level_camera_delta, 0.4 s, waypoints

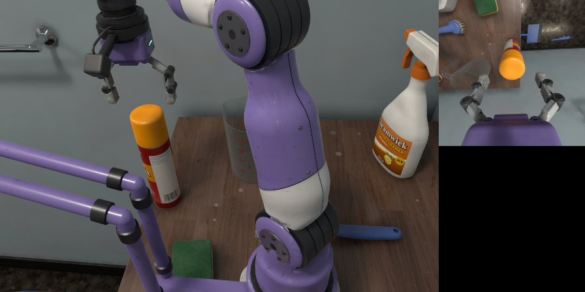R -144 318 474, 0 100 0, -99 0 12, 82. Camera 556, -5 66 75, 100 8 0

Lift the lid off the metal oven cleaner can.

R500509501500500500500
